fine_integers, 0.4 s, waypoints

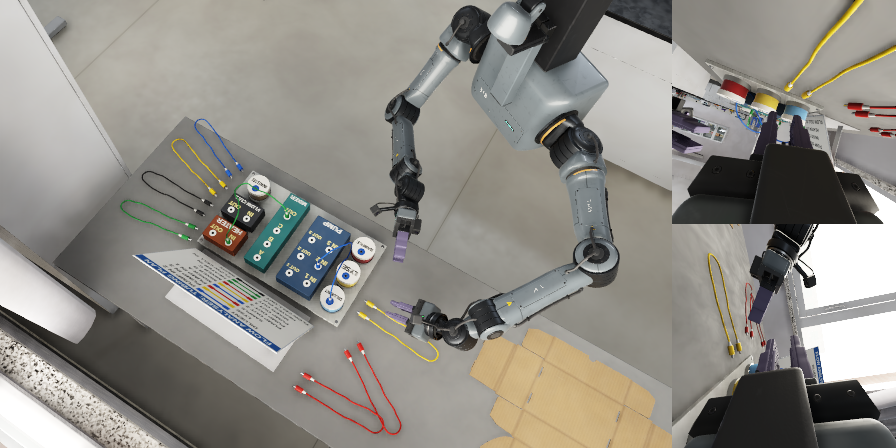R 571 247 906, 63 77 0, 1 -1 100, 20. L 645 359 844, 39 -72 -57, 80 57 -18, 21. Base. Camera 1024 611 2249, -23 -35 -91, -88 47 4
57111,24737,90618,6647,18260,18327,1999,64490,35914,84441,9413,20731,-7199,2090,0,0,0

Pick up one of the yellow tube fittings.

57416,25107,90535,6658,18259,18295,1999,64260,35920,81595,11559,19266,-6042,2090,27,-54,-6
